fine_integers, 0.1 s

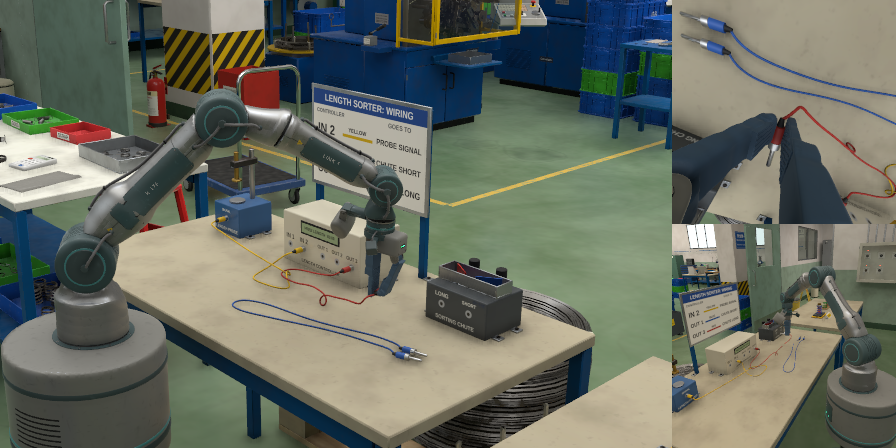R 383 -512 912, 1 6 -100, 15 99 7, 11. Base. Camera -1452 -1263 1735, 86 40 -32, 42 -91 1
38334,-51151,91229,2371,31209,1012,1077,0,0,0

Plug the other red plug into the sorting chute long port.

38256,-57479,89359,4816,30960,338,21,1,0,1
